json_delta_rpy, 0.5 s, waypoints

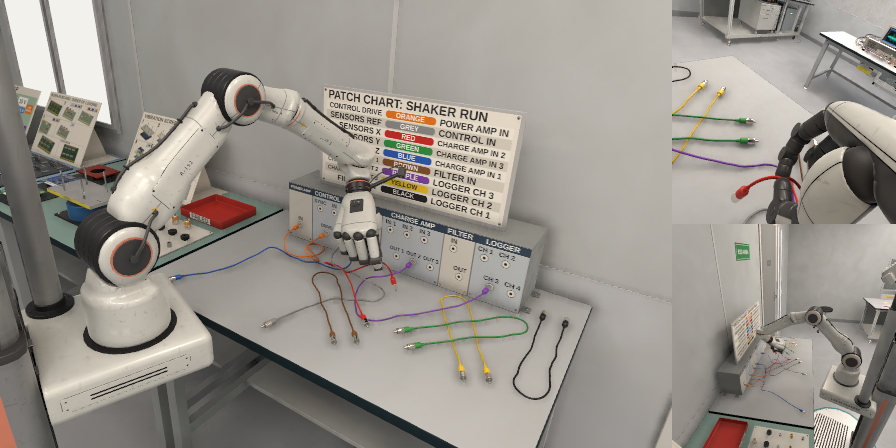R 633 -61 97, 15 -23 -96, -74 -67 4, 0, tips 26 57 154, 31 75 157, 9 64 89, -14 61 80, -31 59 72. Base. Camera -87 -875 705, 54 74 -41, 82 -58 3

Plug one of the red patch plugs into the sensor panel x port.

{"arm": {"position": {"x": 8.0, "y": -10.7, "z": -32.6}, "rotation": {"roll": -0.2, "pitch": -0.1, "yaw": 0.0}, "thumb": {"thumb_x": -0.1, "thumb_y": 14.7, "thumb_z": -7.7}, "index": {"index_x": -1.8, "index_y": -13.8, "index_z": -8.1}, "middle": {"middle_x": 0.0, "middle_y": -0.6, "middle_z": 0.7}, "ring": {"ring_x": -0.3, "ring_y": -0.1, "ring_z": 0.2}, "little": {"little_x": 0.7, "little_y": -0.2, "little_z": 0.4}}, "base": {"forward": 0.1, "left": 0.0, "turn_left": 0.0}}
